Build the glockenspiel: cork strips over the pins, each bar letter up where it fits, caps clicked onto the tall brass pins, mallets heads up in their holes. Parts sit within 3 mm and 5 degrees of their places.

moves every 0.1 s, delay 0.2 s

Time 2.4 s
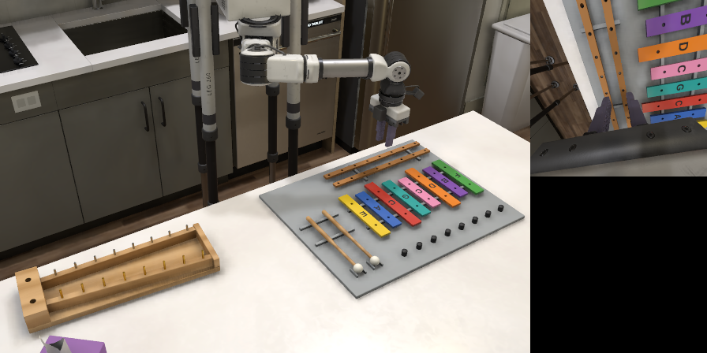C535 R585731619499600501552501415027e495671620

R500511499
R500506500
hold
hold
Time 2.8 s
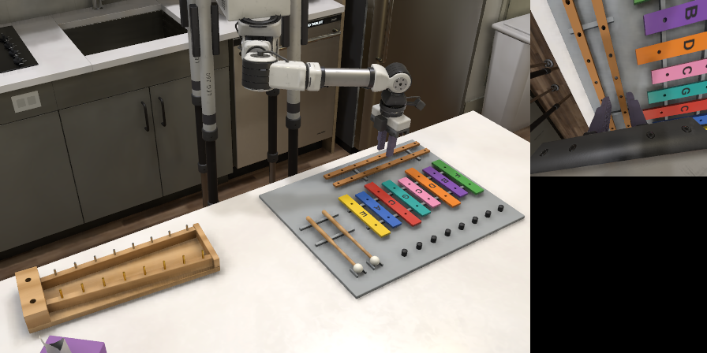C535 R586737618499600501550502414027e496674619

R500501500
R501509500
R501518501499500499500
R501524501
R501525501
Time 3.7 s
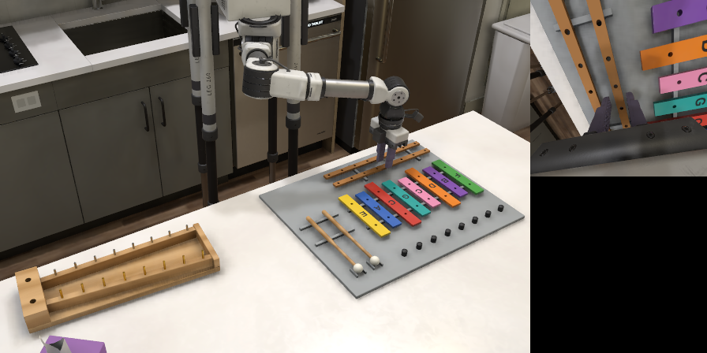C535 R586748619500600500550500414027e497680618

hold
hold
hold
R500500500499500500481
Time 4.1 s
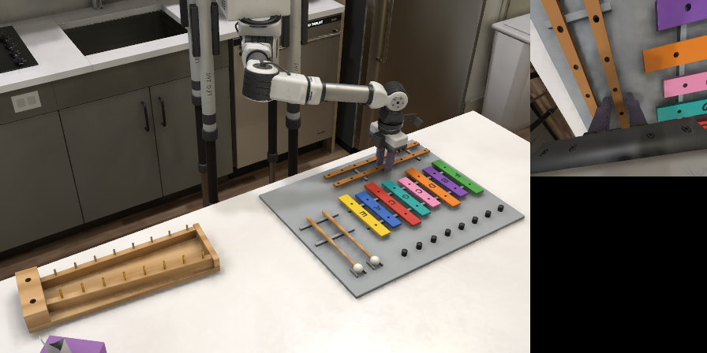C535 R586751619500600500550500414027e497681617

hold
hold
hold
hold
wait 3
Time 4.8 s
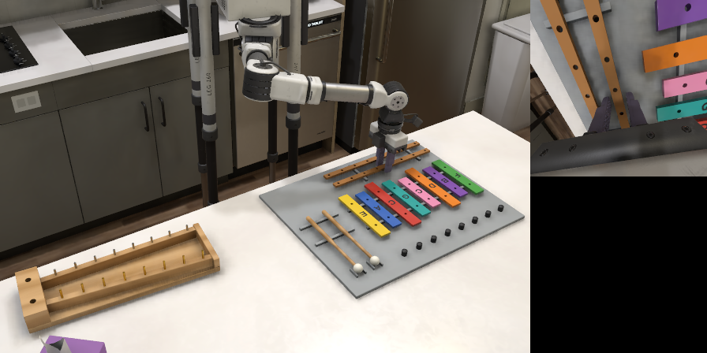C535 R586751619500600499550499414027e497681617

hold
hold
R500496500
R500489500
R500483500
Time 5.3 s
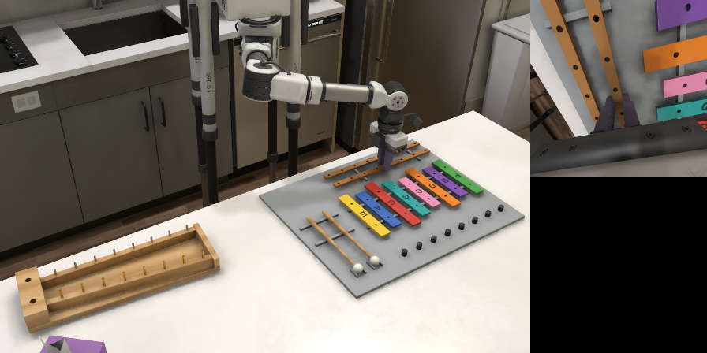C535 R586751619500600499550499414015e497681617

R500481500
R500484500
R500488500
R500494500
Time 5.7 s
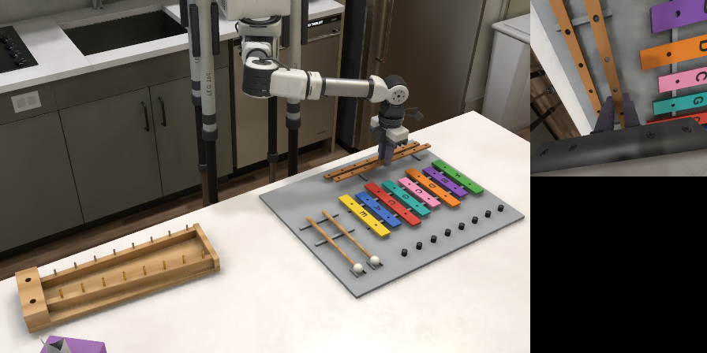C535 R586745619500600499550499414015e496678618

hold
hold
R499491500
R497481499
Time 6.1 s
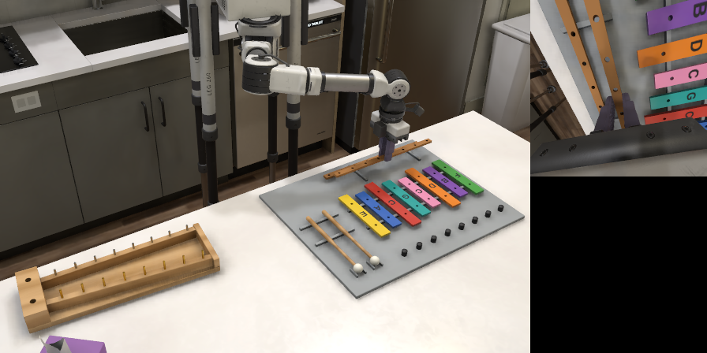C535 R586742618500600499550500414015e496676618

R488472496
R476470492501500500500
R461478486
R450488482
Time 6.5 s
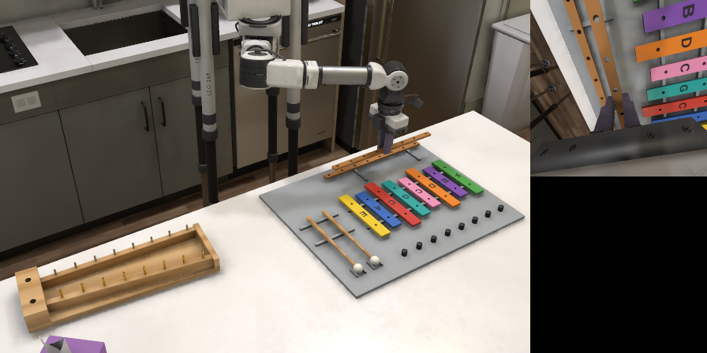C535 R583734617500600499550499414015e494673619

R445497480
R444499481500501501500
R444501481
R444500481
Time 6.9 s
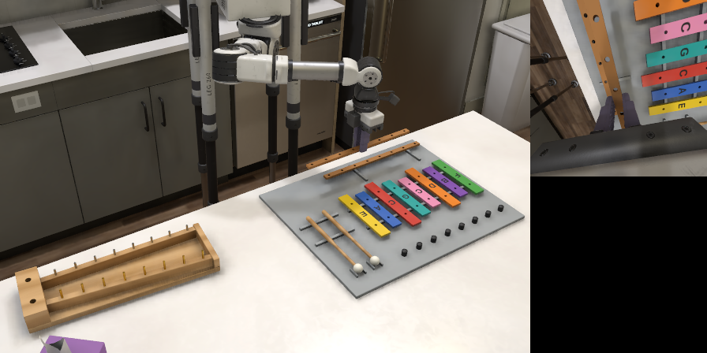C535 R564729610501600500550499414015e476671622

R444500480
R444500480501501500500
R444500480
R445500481
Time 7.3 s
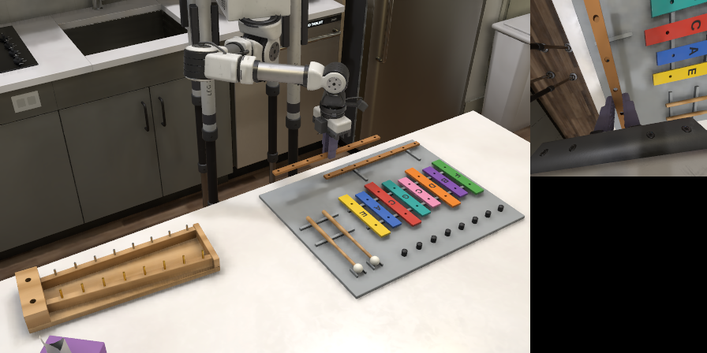C535 R541729603500600499550499413015e457672629

R445500481
R445500481
R444500480
R444500480500501501500
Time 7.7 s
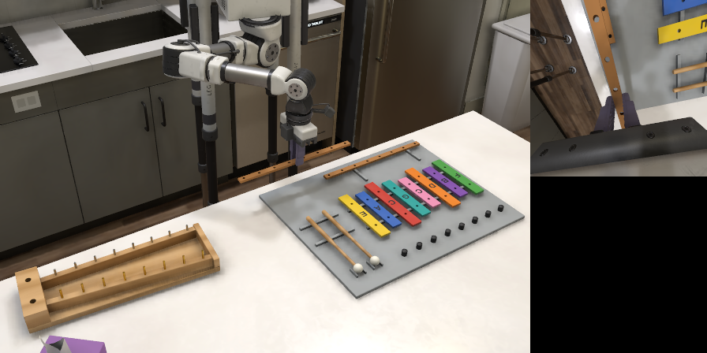C535 R519729595501600500549500413015e442674638

R444500480
R445500481
R445500481
R446500481
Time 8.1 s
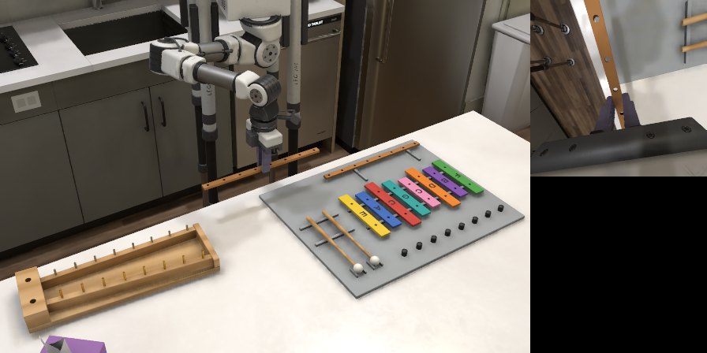C535 R496729587500600500548500412015e431676647

R450500482
R454500484500501500500
R460500487
R466500488
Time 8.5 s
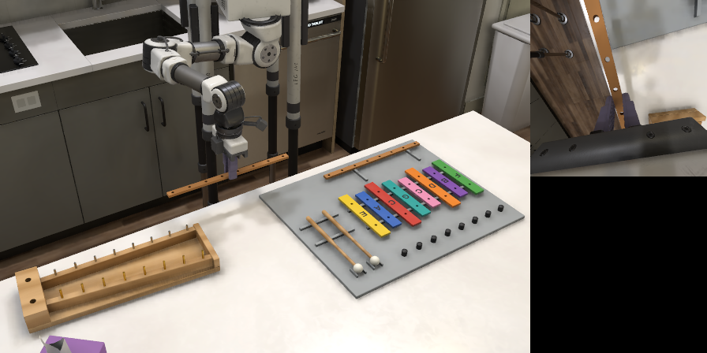C535 R475729579500600500548500412015e425678653

R473500490
R479500492
R485500495
R491500497
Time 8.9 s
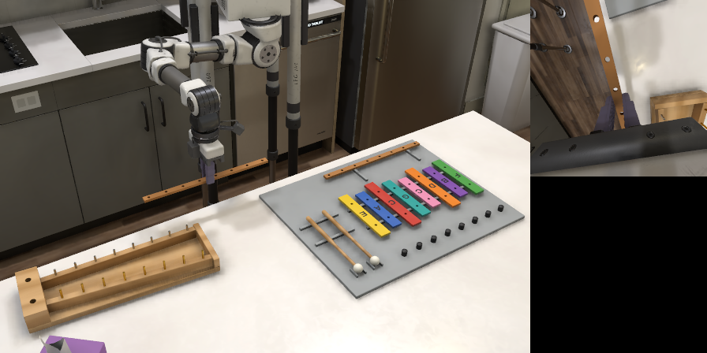C535 R462729575500600500547500412015e423679656

R495500499
hold
hold
hold
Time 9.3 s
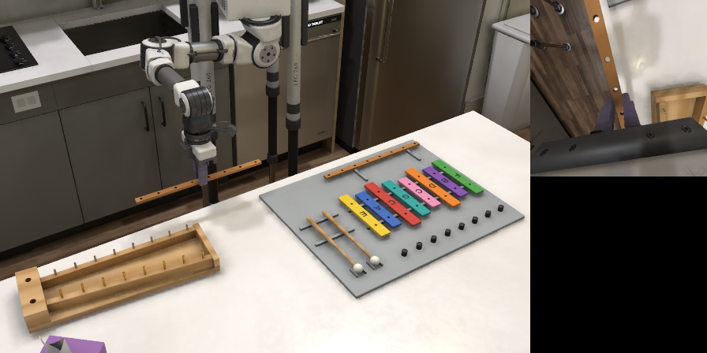C535 R459729573500600500547500412015e423679656

B503499499
B510496497
B522492495
B534488492
R500502498 B546484489
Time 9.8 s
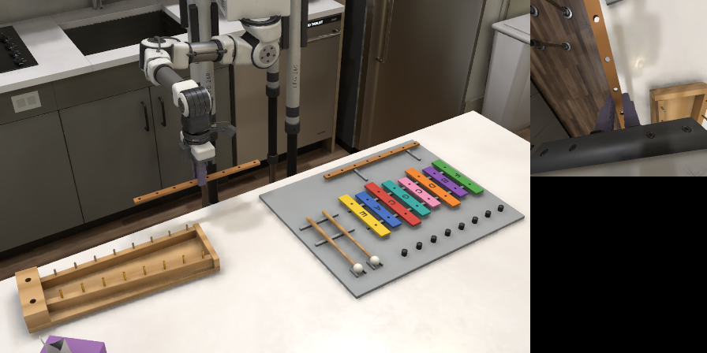C535 R458729572500600499547499412015e423679655

B554480487
B560477486
B564476485
B566475484
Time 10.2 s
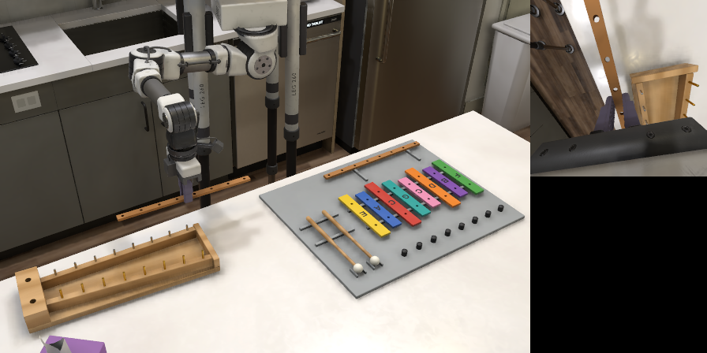C535 R450729552500600500544500410015e418679639

B565476484
B562477484
B556479486
B549482488
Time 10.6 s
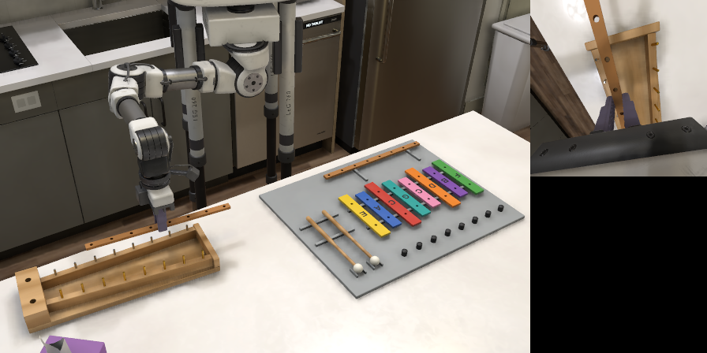C535 R437730526500600500540500408015e409679614

B539485491
B528489493
B516494496
hold
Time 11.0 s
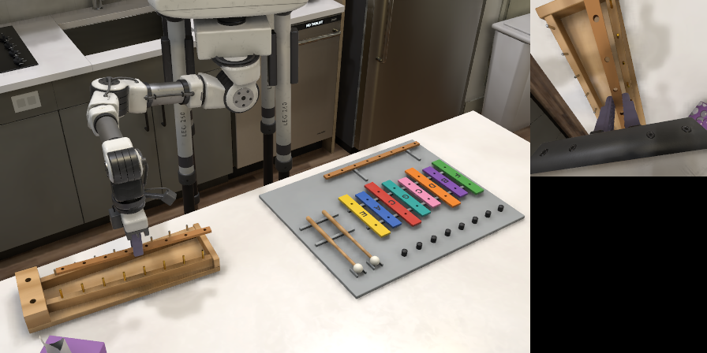C535 R427730507500600500537500407015e401679595

hold
hold
hold
hold
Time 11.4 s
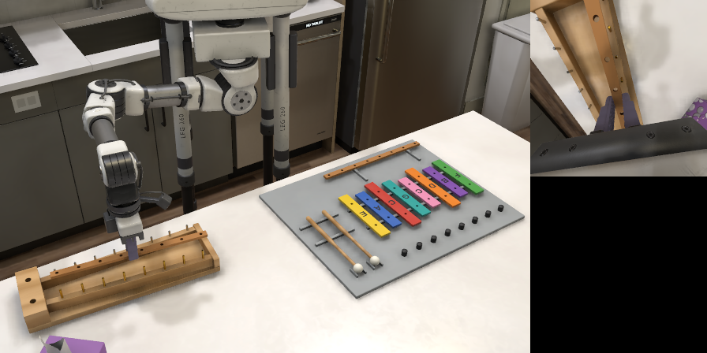C535 R426729505500600500537500407015e400679591

hold
hold
R500506499
R500512498
R500515498
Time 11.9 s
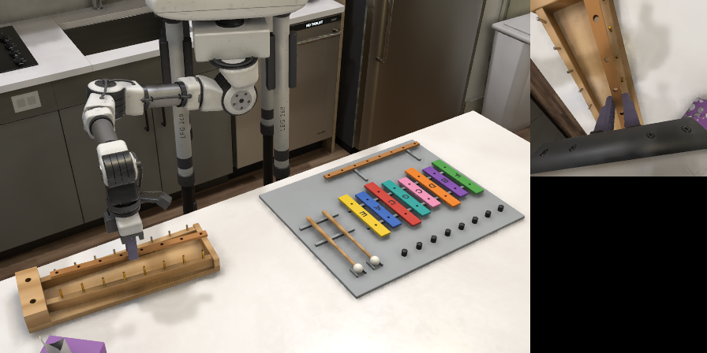C535 R426729505500600500537500407015e400679591

R500513498
R500510499
R500506499
R500503500
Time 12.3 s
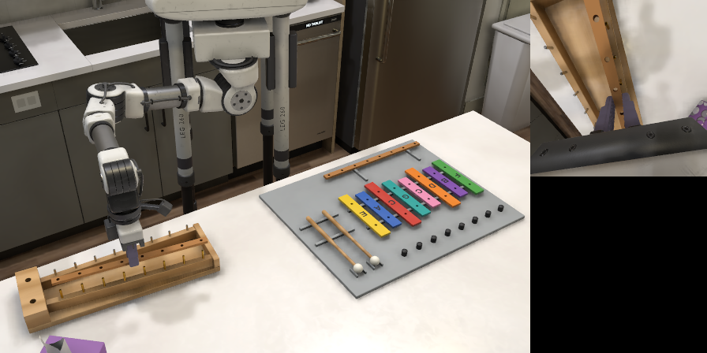C535 R426734504500600500537500407015e400682591

hold
hold
hold
R500499499
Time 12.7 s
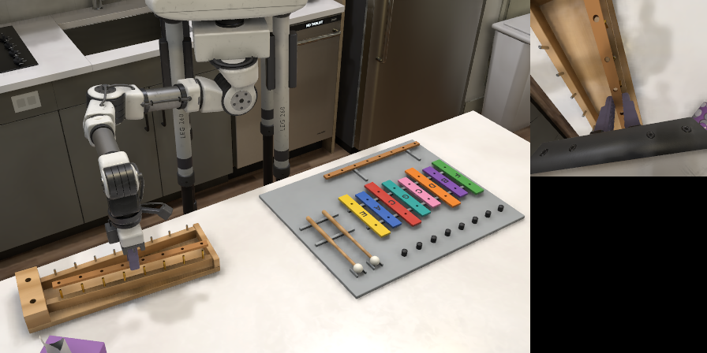C535 R426736504500600500537500407015e400683590

R501500496
R502500495
R503501495
R502503497
R501505498
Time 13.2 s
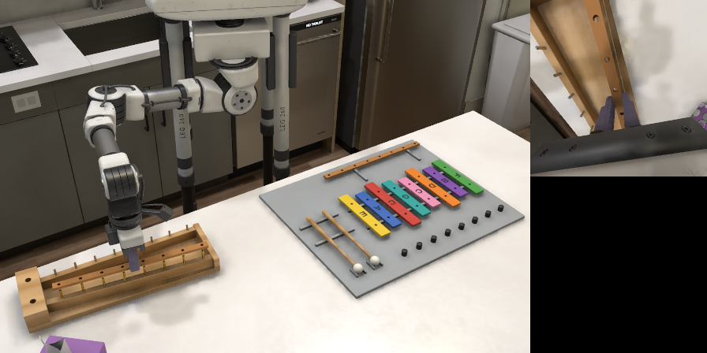C535 R426736503500600500537500407015e400683589

R500507500
R500506500
R500506500
R500506500
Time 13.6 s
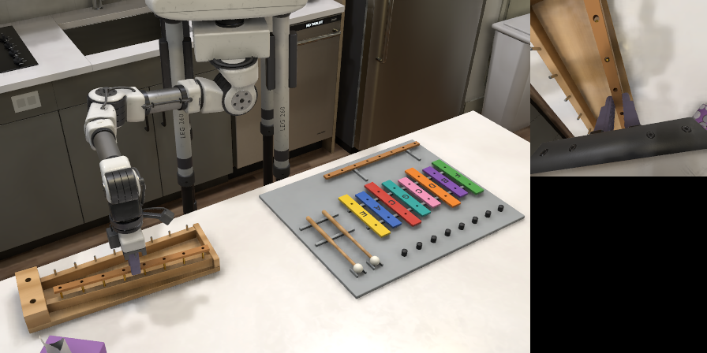C535 R427738502500600500537500407015e401683589

R500507500
R500507500
R500506500
R500506500
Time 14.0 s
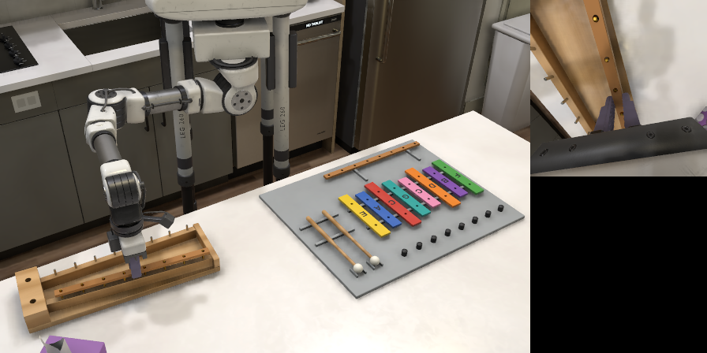C535 R427741502500600500537500407015e400685589

R500506500
R500506500
R500505500
R500503500
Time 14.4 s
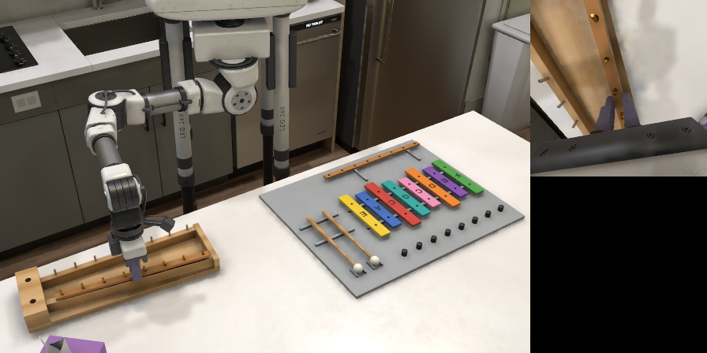C535 R427743502500600500537500407015e400686589

hold
hold
R500500500500500500500
hold
hold
hold
R500500500500500500510
R500500500500500500507
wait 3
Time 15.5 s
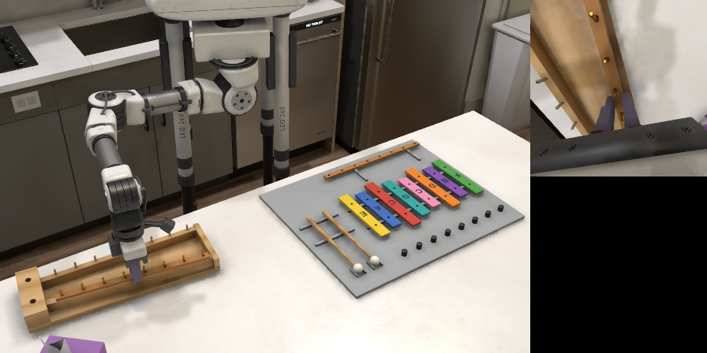C535 R427744502500600499537499407015e400686589

hold
hold
R501493501
R502485502
R507473506500499500500
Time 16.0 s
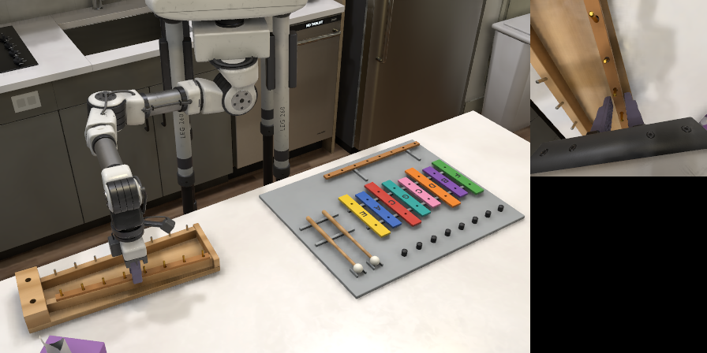C535 R427744502500600499537499407022e400686589

R514467512500499500503
R526471522
R537481530
R543491535501499500500
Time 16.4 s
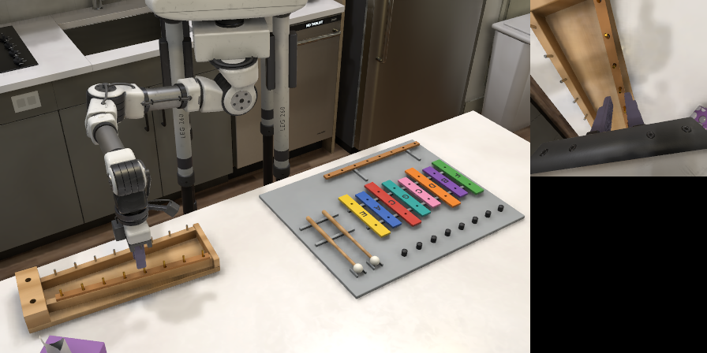C535 R430733505500600499538499407022e400681590

R545497536501499499503
R546500536501499499500
R547500535
R548500533500498500500
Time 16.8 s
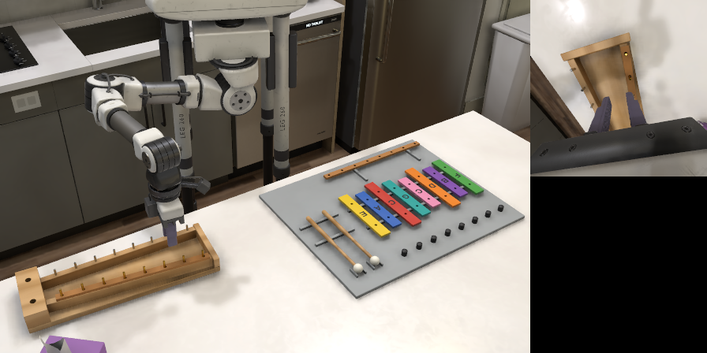C535 R447729519500600499539499408027e399677595

R549501530
R552501528
R553501526501499499500
R554500523
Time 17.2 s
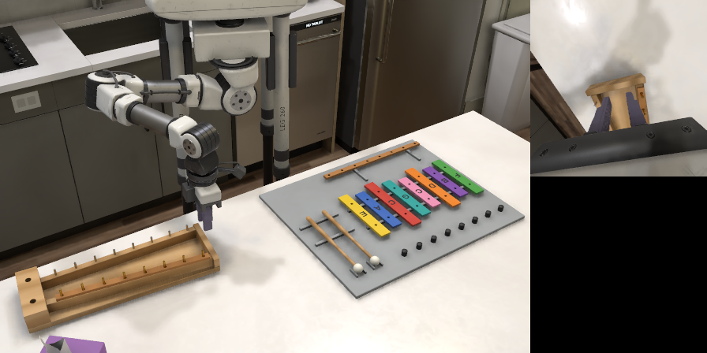C535 R467729532500600499540499409027e400675594

R554500521500499500500
R554500520500499500500
R554500521500498500500
R554499523
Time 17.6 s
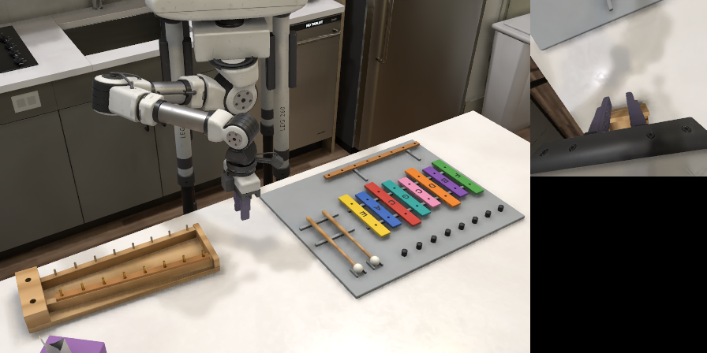C535 R488729542499600500542500409027e407671584

R553500525
R551500527500499499500
R550500530e540498469
R548500533500499500500e542507467
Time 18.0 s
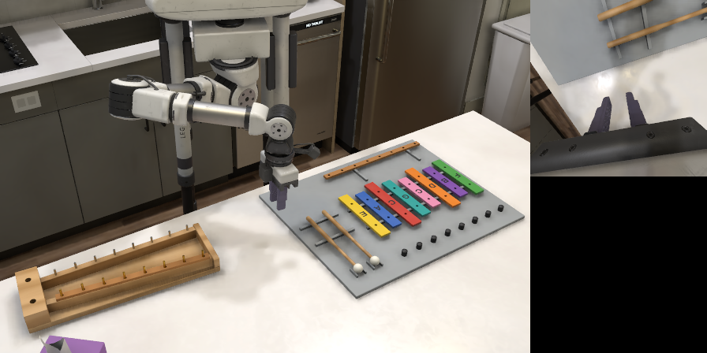C535 R510729551499600500543500410027e420667570

R547500535500499500500e546505470
R546500536e549496476
R545499536500499499500e552491481
R545500537e555505478
